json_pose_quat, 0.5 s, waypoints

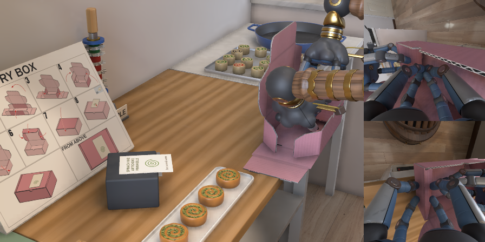R 504 -175 53, 0 41 -91, 71 64 29, 43, tips 0 -32 177, 31 1 177, 1 31 177, -31 -1 178. L 503 -90 39, 0 -79 -61, -70 44 -56, 7, tips 0 12 180, 12 0 180, 1 -14 181, -10 -1 179. Base. Camera 158 1192 647, 45 -78 -43, -87 -50 -1
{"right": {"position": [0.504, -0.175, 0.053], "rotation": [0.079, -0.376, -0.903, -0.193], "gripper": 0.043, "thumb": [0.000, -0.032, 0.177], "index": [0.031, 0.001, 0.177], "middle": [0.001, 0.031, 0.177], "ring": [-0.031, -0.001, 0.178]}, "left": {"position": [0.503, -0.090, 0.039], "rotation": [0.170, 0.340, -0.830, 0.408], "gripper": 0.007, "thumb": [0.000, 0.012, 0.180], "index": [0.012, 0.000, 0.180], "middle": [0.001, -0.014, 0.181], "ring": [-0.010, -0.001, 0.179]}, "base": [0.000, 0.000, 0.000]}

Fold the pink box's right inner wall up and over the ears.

{"right": {"position": [0.504, -0.174, 0.052], "rotation": [0.080, -0.376, -0.903, -0.194], "gripper": 0.045, "thumb": [0.000, -0.034, 0.178], "index": [0.031, 0.000, 0.178], "middle": [0.000, 0.031, 0.178], "ring": [-0.031, 0.000, 0.177]}, "left": {"position": [0.503, -0.100, 0.032], "rotation": [0.169, 0.338, -0.829, 0.412], "gripper": 0.000, "thumb": [0.000, 0.010, 0.179], "index": [0.010, 0.000, 0.179], "middle": [0.000, -0.010, 0.179], "ring": [-0.010, 0.000, 0.179]}}
